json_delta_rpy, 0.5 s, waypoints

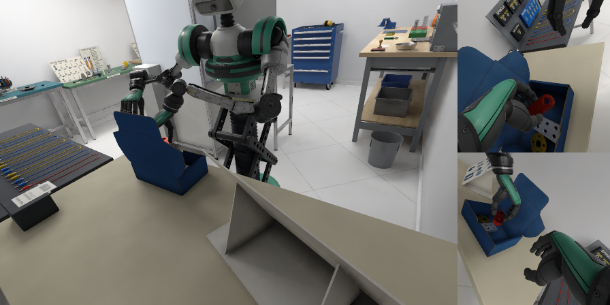R 456 -231 974, 28 17 -94, 82 47 33, 36, tips 15 21 124, 21 72 125, 4 73 125, -13 73 121, -28 75 109. L 510 -31 933, -1 1 -100, -74 68 1, 26, tips 15 -25 124, 21 -66 125, 4 -66 126, -13 -65 122, -28 -62 109. Base. Camera 1019 654 1333, -69 -52 -51, -54 83 -11

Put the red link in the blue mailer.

{"right": {"position": {"x": -0.1, "y": 0.3, "z": 0.2}, "thumb": {"thumb_x": -0.2, "thumb_y": 0.7, "thumb_z": -0.2}, "index": {"index_x": 0.0, "index_y": -0.1, "index_z": 0.0}, "middle": {"middle_x": 0.0, "middle_y": -0.1, "middle_z": 0.0}, "ring": {"ring_x": 0.0, "ring_y": -0.1, "ring_z": 0.0}, "little": {"little_x": -0.1, "little_y": -0.6, "little_z": 0.0}}, "left": {"position": {"x": 15.6, "y": -21.0, "z": -75.6}, "rotation": {"roll": -0.5, "pitch": 0.0, "yaw": -1.6}, "grip": 0.12, "thumb": {"thumb_x": -0.9, "thumb_y": -27.4, "thumb_z": -9.1}, "index": {"index_x": -0.5, "index_y": 16.4, "index_z": -5.7}, "middle": {"middle_x": 0.5, "middle_y": 8.2, "middle_z": -3.1}, "ring": {"ring_x": 1.0, "ring_y": 4.4, "ring_z": -0.8}, "little": {"little_x": -0.1, "little_y": -0.4, "little_z": 0.0}}, "base": {"forward": 0.1, "left": 0.0, "turn_left": 0.0}}
